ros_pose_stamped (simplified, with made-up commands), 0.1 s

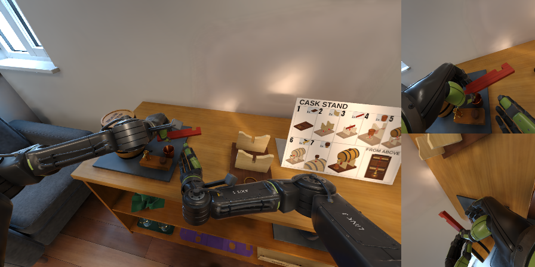R 482 66 166, 88 38 28, 36 -15 -92, 38, tips 15 20 125, 21 73 126, 4 73 125, -13 74 122, -28 76 109. L 530 141 191, 34 -18 -92, -93 -17 -31, 24, tips 14 -26 124, 21 -66 126, 3 -66 125, -12 -65 121, -28 -62 110. Base. Head 2 41. Camera 107 5 571, 75 3 -66, 4 -100 0
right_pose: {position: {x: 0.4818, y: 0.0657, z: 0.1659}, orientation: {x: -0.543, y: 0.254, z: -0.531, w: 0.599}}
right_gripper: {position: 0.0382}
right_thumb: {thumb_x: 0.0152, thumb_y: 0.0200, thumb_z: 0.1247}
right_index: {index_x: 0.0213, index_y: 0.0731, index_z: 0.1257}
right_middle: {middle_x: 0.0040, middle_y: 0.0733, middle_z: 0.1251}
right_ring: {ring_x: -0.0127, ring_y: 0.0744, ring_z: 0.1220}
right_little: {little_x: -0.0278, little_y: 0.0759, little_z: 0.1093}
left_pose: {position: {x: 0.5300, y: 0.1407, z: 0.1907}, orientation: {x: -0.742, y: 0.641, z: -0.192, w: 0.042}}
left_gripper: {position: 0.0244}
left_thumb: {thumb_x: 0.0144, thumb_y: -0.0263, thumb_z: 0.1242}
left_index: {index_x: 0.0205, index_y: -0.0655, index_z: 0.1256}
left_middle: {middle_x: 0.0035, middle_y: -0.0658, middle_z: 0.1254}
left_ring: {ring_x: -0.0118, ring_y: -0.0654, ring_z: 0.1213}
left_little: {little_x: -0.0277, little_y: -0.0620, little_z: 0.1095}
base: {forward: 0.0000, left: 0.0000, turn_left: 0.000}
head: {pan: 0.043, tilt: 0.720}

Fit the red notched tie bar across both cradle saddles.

right_pose: {position: {x: 0.4858, y: 0.0683, z: 0.1679}, orientation: {x: -0.542, y: 0.256, z: -0.531, w: 0.599}}
right_gripper: {position: 0.0352}
right_thumb: {thumb_x: 0.0152, thumb_y: 0.0230, thumb_z: 0.1247}
right_index: {index_x: 0.0213, index_y: 0.0701, index_z: 0.1257}
right_middle: {middle_x: 0.0039, middle_y: 0.0708, middle_z: 0.1251}
right_ring: {ring_x: -0.0127, ring_y: 0.0714, ring_z: 0.1220}
right_little: {little_x: -0.0278, little_y: 0.0733, little_z: 0.1093}
left_pose: {position: {x: 0.5298, y: 0.1408, z: 0.1909}, orientation: {x: -0.742, y: 0.641, z: -0.192, w: 0.043}}
left_gripper: {position: 0.0094}
left_thumb: {thumb_x: 0.0159, thumb_y: -0.0513, thumb_z: 0.1162}
left_index: {index_x: 0.0204, index_y: -0.0511, index_z: 0.1213}
left_middle: {middle_x: 0.0042, middle_y: -0.0606, middle_z: 0.1239}
left_ring: {ring_x: -0.0123, ring_y: -0.0614, ring_z: 0.1202}
left_little: {little_x: -0.0278, little_y: -0.0619, little_z: 0.1095}
